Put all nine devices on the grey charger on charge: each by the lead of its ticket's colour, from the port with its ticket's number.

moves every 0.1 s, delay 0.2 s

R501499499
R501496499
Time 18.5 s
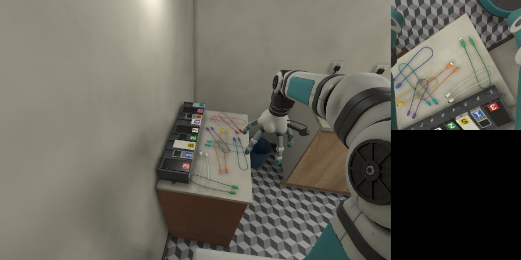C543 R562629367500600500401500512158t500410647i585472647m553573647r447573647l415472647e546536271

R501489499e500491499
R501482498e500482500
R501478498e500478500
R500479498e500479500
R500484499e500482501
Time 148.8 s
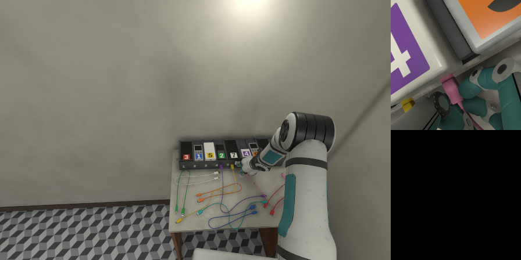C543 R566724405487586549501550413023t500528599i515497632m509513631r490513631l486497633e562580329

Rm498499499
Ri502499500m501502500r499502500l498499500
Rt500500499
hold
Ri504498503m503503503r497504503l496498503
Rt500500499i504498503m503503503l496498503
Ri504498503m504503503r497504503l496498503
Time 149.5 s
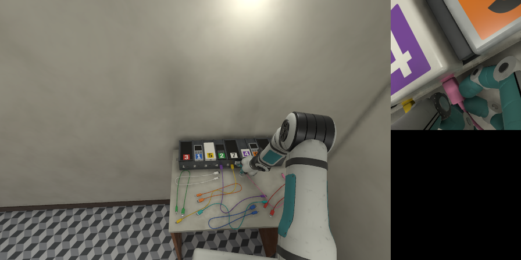C543 R566724405487586550501550414026t500528599i517497632m510514632r489515631l484496633e562579328

Ri504498503m503503503r497504503l496498503
Rt500500501i504497503m503504503r497504502l495498503
Rt500500502i504497502m502504502r497504502
Ri504498502m503504502r497504502l495498502
Ri505498502m503504502r497504502l495498502
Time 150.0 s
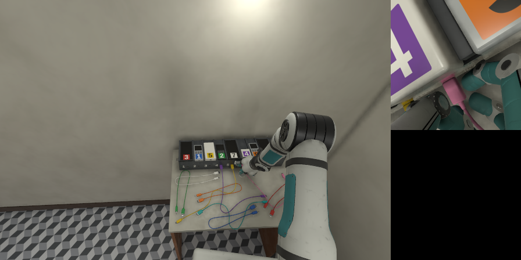C543 R566724405487586550501550414034t500528598i522494637m514518636r485520636l479493637e562579328

Rt500500499i505498502m503504502r497504502l495498502
Ri505498502m503504502r497504502l495498502
Rt500500501i520493506m512517506r488517505l480494506
R501495496t500500501i520493506m512517505r488517505l479494505
R501490491i520492505m513518504r487517504l479493504
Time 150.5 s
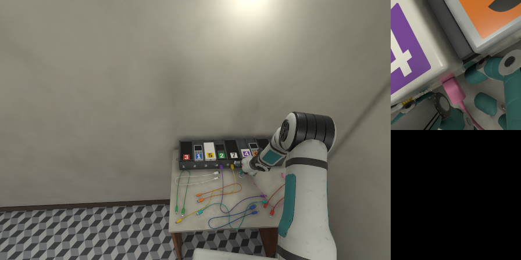C543 R566724405487586550501550414044t500528599i528491639m518525639r481526639l471490640e562579328

R501483487i520489503m513518502r489515502l478493502
R501477484i521490501m510515501r491512502l481494501
R501471483i521493500m508511501r493510502l484495501
R501468483i515497500m506508501r495507502l488496500
R501471487i510499501m505506501r495507501l491497500
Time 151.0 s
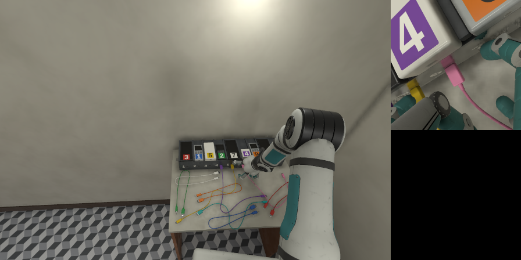C543 R566715400487586550501550414086t500528600i559479646m537551645r463550645l439480646e562569322

R500477491i507499501m504506501r495507501l492497500
R500487495i506498501m504506501r495507501l493497500
Ri507498500m504506501r496506501l493498500
Ri506498500m504506500r496506500l494498500
Rm504506500r496506500
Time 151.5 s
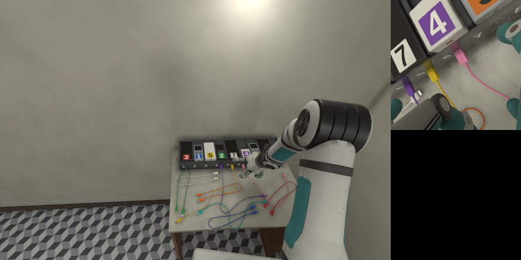C543 R566704395487586550501550414103t500528600i575476647m544561647r456561647l426476647e560561315

Rt500497515i484505499m493490499r507490499l515505499
Rt500481540i455515481m475465481r526464481l544514481
Rt500476542i449516464m470458464r531458464l550516464
hold
Rt500489510i487504478r508489478
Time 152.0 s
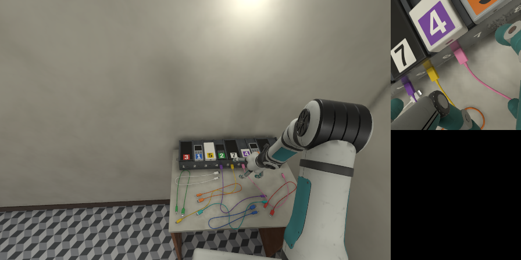C543 R566704395487586550501550414067t500520626i549484641m531543640r469542641l450484640e560561315

Rt500495504l503501493
Rt500496502i499501495m499499496r501499495l502501496
Rm499499497
hold
Rt500505495i492503503l508503503
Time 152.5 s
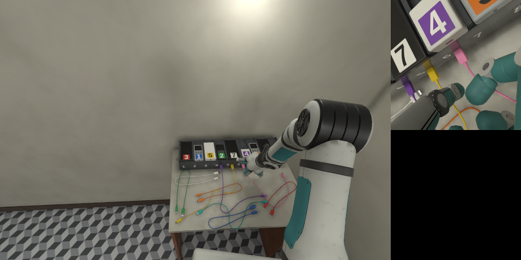C543 R566704395487586550501550414022t500502646i526491611m517523611r484523611l473491611e560561315

Rt500520479i492503503l508503503
Rt500520479i502499507l498499507
Rt500517478i507497508l493497508
Rt500510480i508497509l491497509
Rt500507481i505498507l494498508
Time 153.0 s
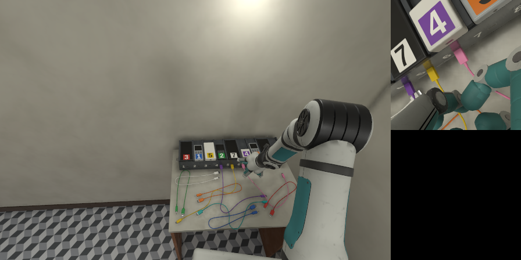C543 R566704395487586550501550414033t500519627i522493613m516522609r484522608l478493614e560561315

Rt500504481i504499507l495499507
Ri504499506l496499506
Ri504499506l496499506
Rt500500498i504499506l496498506
Ri504499506l496498506
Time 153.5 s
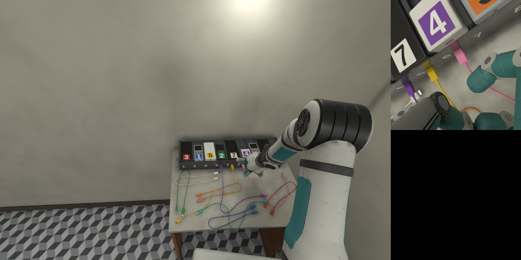C543 R566704395487586550501550414039t500528602i530490624m516522608r484522608l469490625e560561315

Ri504498506l495498506
Ri505498505l495499505
R500498499i505498505l495499505
R498492499500501498500i505498505l494498505
R493487498499501495500i505499505l494498505
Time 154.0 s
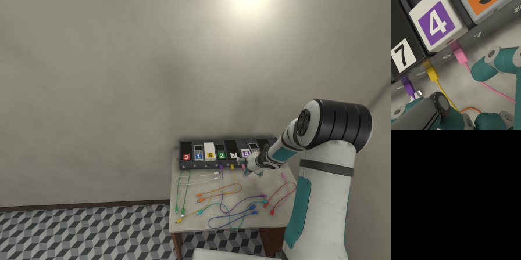C543 R566704395487586550501550414039t500528600i537488634m516522608r484522608l462488635e560561315

R479492496496501492500i505498505l494498504
R468500495494501490500i506498504l494498504
R472504497496501490500i506498504l494498504
R482504497497500492500i507498504l494498504
R487504495497500494500i506498503l494498503
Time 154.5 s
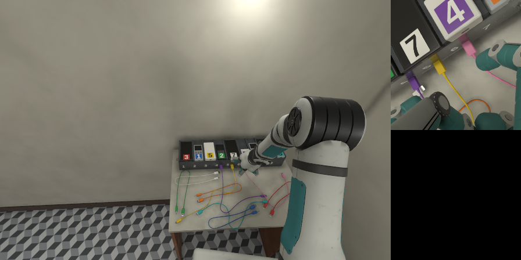C543 R556701394499590544506544411039t500528600i545485641m516522608r484522608l453485642e550558314

R486503495497501494500i507498503l493498503
R476505495496502489500i506498503
R465509495496502484500l497499501
R458512494498501481500
R459514494499501481500
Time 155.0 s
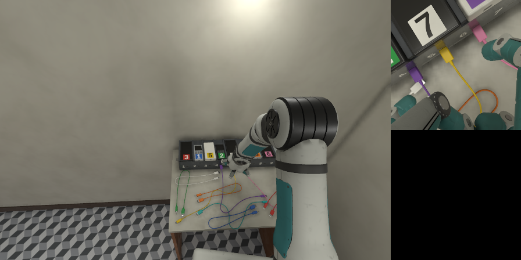C543 R545704392516591538511537408039t500528600i555482646m516522608r484522608l444482647e536560316

R472516495499501486500
R488516497499501492500
R498510498500501496500
R501503499
hold
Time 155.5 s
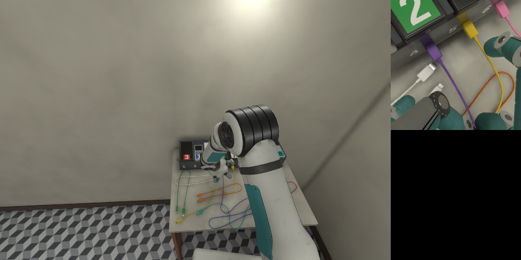C543 R532712390539585536518531407039t500528600i557481647m516522608r484522608l444482647e523569321

hold
R500510499
R501521499
R501523499
R501518499
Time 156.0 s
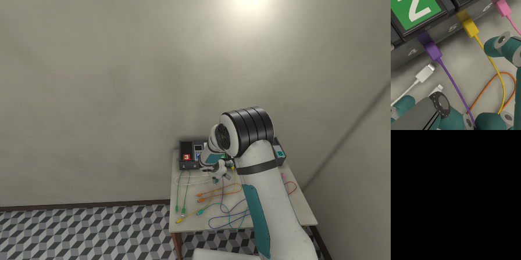C543 R532716390540584535518531407039t500528600i557481647m516522608r484522608l444482647e521574324

R501512498
R500506498
R500502493
R501500487
R501499484
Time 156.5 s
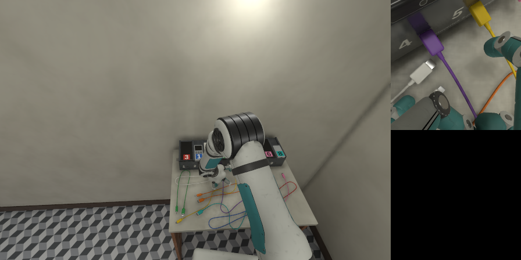C543 R532724390540584536518531407039t500528600i557481647m516522608r484522608l444482647e520578326

R501499483
R500499484
R500499484
R501500483
R501499485
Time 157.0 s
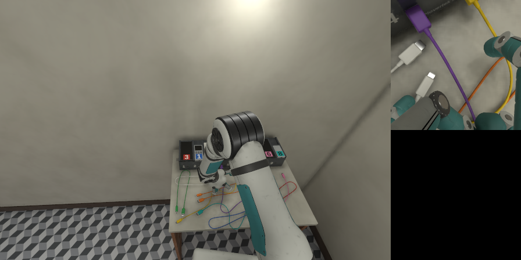C543 R531724383540584536519531407039t500528600i557481647m516522608r484522608l444482647e519576325

R501497492
R501493499
R501485501
R501476500
R501469499
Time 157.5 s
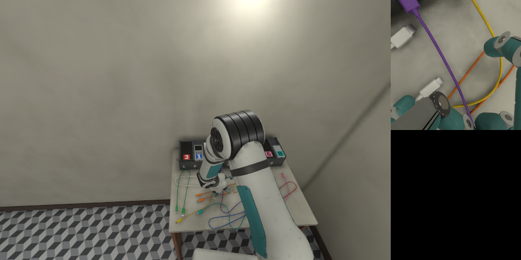C543 R531723377540584536518531407039t500528600i557481647m516522608r484522608l444482647e518574323

R501467498
R501478499
hold
hold
hold
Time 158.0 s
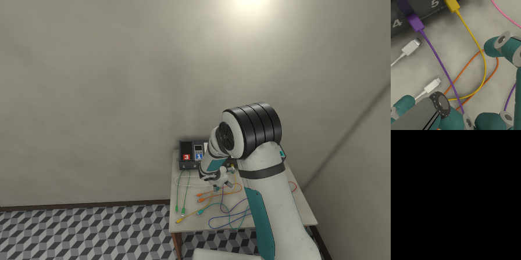C543 R531709378540585536519531407039t500528600i557481647m516522608r484522608l444482647e521563315

hold
hold
hold
R502499499
hold
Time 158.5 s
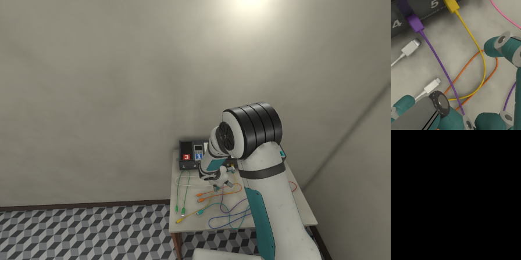C543 R531709378540584536518531407039t500528600i557481647m516522608r484522608l444482647e521563315

hold
hold
R501491501
R501485505501500501500
R501490520502500501500
R502500536
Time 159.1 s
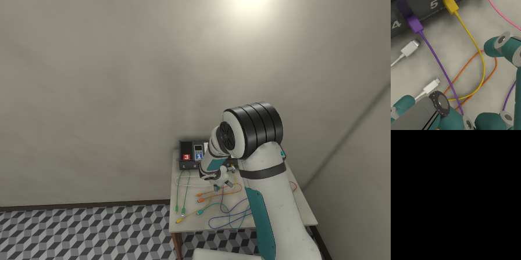C543 R532708378540584536519531407039t500528600i557481647m516522608r484522608l444482647e522562314

R503507543
R502510540
R501513525500500500500
R501515509499500500500
R501509501
